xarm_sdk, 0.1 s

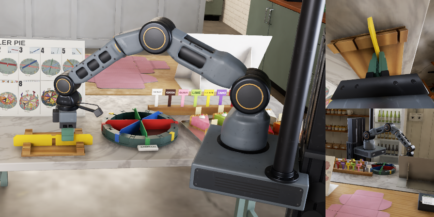R 629 15 40, 0 0 -100, -44 90 0, 2. Base. Camera 0 1353 721, 21 -91 -36, -96 -26 8
arm.set_servo_cartesian([629.2, 14.9, 40.2, -179.8, 0.0, -153.7])
arm.set_gripper_position(21)
base.move(0.0, 0.0, 0.0)

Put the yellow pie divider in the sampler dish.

arm.set_servo_cartesian([629.2, 15.0, 45.6, -179.8, 0.0, -153.7])
arm.set_gripper_position(1)
